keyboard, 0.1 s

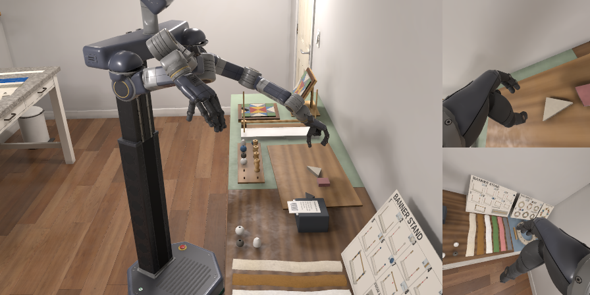R -64 472 1083, 3 100 -2, 80 -3 -59, 96, tips 15 -12 123, 21 106 124, 4 106 125, -13 107 122, -28 104 102. L 398 880 1718, 0 100 0, -96 0 -29, 51, tips 15 -13 124, 24 -80 125, 7 -80 125, -10 -40 66, -21 -39 60. Base. Camera 1009, -2 46 89, 100 4 0

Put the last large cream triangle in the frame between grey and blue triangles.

L> a2 f19 s17 q1
